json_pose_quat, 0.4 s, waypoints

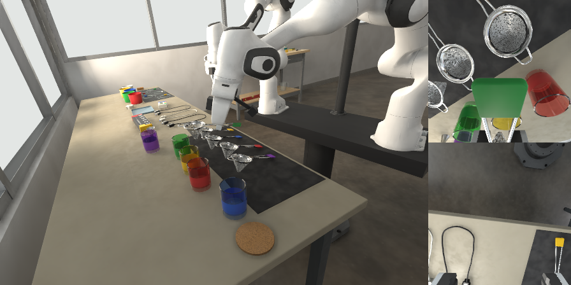R 445 -368 212, 0 0 -100, 0 100 0, 80. L 770 73 175, 19 -18 -97, 71 71 1, 17. Camera 1140 613 430, -48 -76 -44, -82 57 -10
{"right": {"position": [0.445, -0.368, 0.212], "rotation": [0.001, 0.000, 1.000, -0.001], "gripper": 0.080}, "left": {"position": [0.770, 0.073, 0.175], "rotation": [0.122, 0.379, 0.916, -0.045], "gripper": 0.017}}

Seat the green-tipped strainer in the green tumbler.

{"right": {"position": [0.446, -0.368, 0.212], "rotation": [0.000, 0.000, 1.000, 0.000]}, "left": {"position": [0.799, 0.030, 0.177], "rotation": [0.105, 0.419, 0.901, -0.049], "gripper": 0.000}}
